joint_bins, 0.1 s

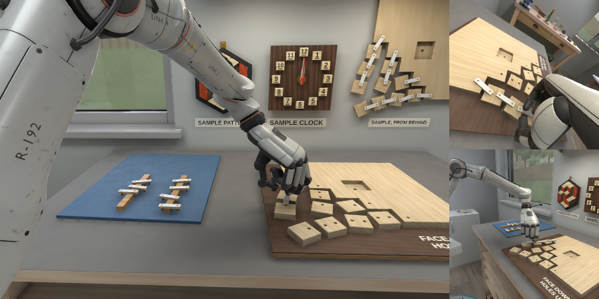R joints 43 30 87 -60 77 81, 432 -517 47, 4 3 -100, -64 -77 -5, 5, tips 25 49 155, 24 88 160, 9 62 105, -14 57 94, -30 55 85. Torso joints 524. Base. Camera -145 -185 389, 90 -28 -32, -30 -95 -1

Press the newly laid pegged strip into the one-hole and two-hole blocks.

129 122 138 128 124 131 9 128 128 128 128 127 127 128 128 128 128 128 128 128 128 128 128 128 128 128
